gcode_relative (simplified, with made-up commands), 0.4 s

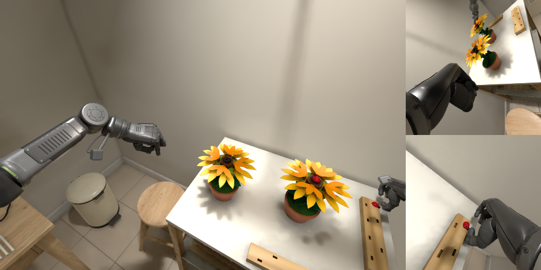R 260 -742 852, 0 0 -100, 73 -69 0, 18, tips 16 24 107, 17 70 108, 6 44 75, -10 40 66, -21 39 59. L 559 -6 1011, 20 -26 -95, 23 95 -21, 0, tips 21 -44 80, 18 -47 124, 6 -44 74, -10 -40 66, -22 -39 60. Base. Head -16 39. Camera 76 -27 1465, 74 -21 -64, -28 -96 0

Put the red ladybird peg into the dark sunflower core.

T1 G91 G1 X0.3 Y1.7 Z-25.4 A0.1 B0.0 C0.5 S17.3
